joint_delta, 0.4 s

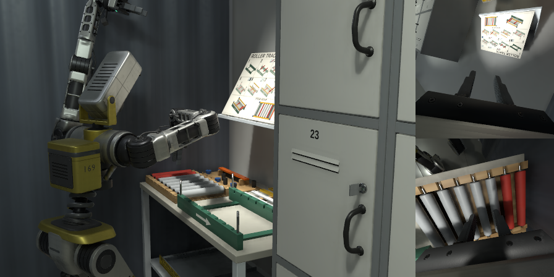R joints 104 13 -95 82 -76 81 -87, 472 20 128, 6 13 -99, 42 90 15, 38. L joints 168 -7 129 17 112 102 163, 312 43 757, 40 -87 -28, 88 45 -13, 41. Torso joints 356. Camera -980 -1346 551, 76 62 -16, 63 -77 -1

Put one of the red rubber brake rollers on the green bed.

R438334484255478481420500
